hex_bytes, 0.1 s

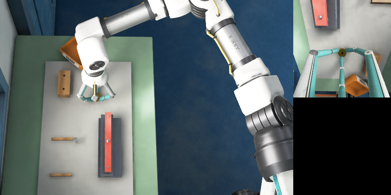R -67 1521 674, 1 100 0, -89 0 46, 23, tips 0 -18 199, 16 9 199, -16 8 199. Base. Camera 1544, 6 91 40, 100 -7 0

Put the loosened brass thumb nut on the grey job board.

8058038008018017F2F3180078882688285983A77684A839800800800
